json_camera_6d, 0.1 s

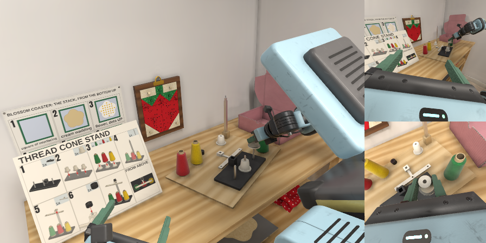R 306 75 1045, -27 34 90, 90 -23 36, 34. L -90 191 499, 17 -34 92, 96 25 -8, 110. Base. Camera 633, -8 -91 -40
{"right": {"position": [0.306, 0.075, 1.045], "rotation": [-0.333, -0.911, 0.242, 0.903, -0.234, 0.360], "gripper": 0.034}, "left": {"position": [-0.090, 0.191, 0.499], "rotation": [0.206, -0.905, -0.374, 0.964, 0.254, -0.085], "gripper": 0.110}, "base": [0.000, 0.000, 0.000]}

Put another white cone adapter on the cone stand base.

{"right": {"position": [0.307, 0.081, 1.047], "rotation": [-0.332, -0.912, 0.242, 0.903, -0.234, 0.360], "gripper": 0.000}, "left": {"position": [-0.090, 0.191, 0.499], "rotation": [0.206, -0.905, -0.374, 0.964, 0.254, -0.085], "gripper": 0.110}, "base": [0.000, 0.000, 0.000]}
